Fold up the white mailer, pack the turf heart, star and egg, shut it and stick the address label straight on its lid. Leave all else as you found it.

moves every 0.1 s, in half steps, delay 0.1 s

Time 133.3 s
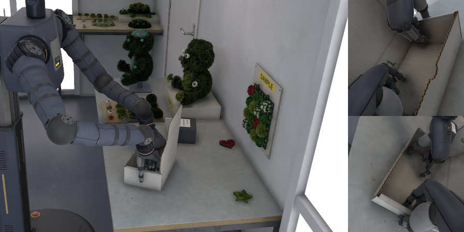C527 R490748608493597476530525592004t515532624i516559625m507544571r490541559l479539557e431671551 L498754647500600499436501577047t515495624i515410626m506456574r490460566l479460559e437706730

R501522489t504535484i506471485r500501499l501501498 Lt503508500
Rm500500497r500500499l501501498 Lt503509500
Rt505535483i505478488m500500497r500500499l501501498 L495548512
Rm500500497l500500498
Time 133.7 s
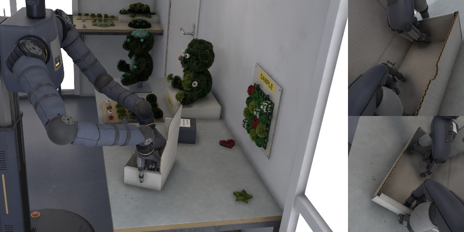C527 R490749608493597476530525592000t515534624i517553623m507544569r490544558l479540555e431671551 L498754647500600500436500577047t515495624i515410625m506456574r490460566l479460559e437706730

Rm500500497r500499499l500500498 Lt503510499
Rt504533484m500500497l500500498
Rt504528487i504482491m500500497l500501498 Lt503511499
R501524489t503523491i502488495m500500497
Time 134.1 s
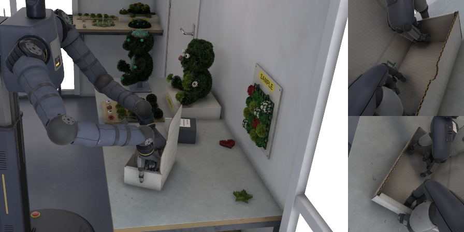C527 R490749608492597476530525592000t515535624i517553623m507546567r490544556l478541552e431671551 L498754647500600500436500577047t515495624i515410625m506456574r490460566l479460559e437706730

R501528489t502518493i501493497m500500497r499500500l500501499 Li499495500
R499532490t501514495 Lt504512499
R499536488t501512496i501495498 Li500495499
R501538487t501511497i500497499m500499498
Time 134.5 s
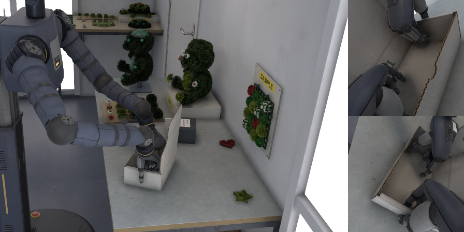C527 R491749609493597476530525592001t515533624i517552623m507546564r490544554l478542551e431671552 L498754647500600500436501577053t516500624i514407625m506456574r490460566l479460559e437706730

R498538486t501511498i500499500 Lt501503499i501499500
Rt501510498 Lt500501499
R498534484i500500501 Lt500500499i501501501
Lt499498500
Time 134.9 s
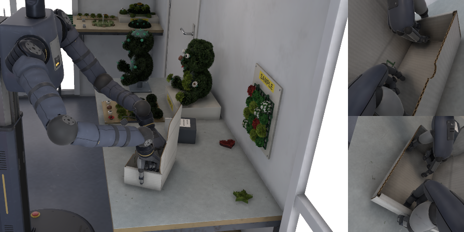C527 R491750609494597475530525592002t515532625i517552623m507545563r490543553l478542551e431672552 L498754647501600499436501577058t517504623i514406625m506456574r490460566l479460559e437706730

Rt501510498 Lt499497501i501503501
R498526486t501508498i500501500m500500501r500500504 Lt498495501i501504501
R498510486t501507498m500499502r500500505l501499501e496492493 Lt498494501i501505501
R499492488i499502500l501499502 Lt498493500i501505501
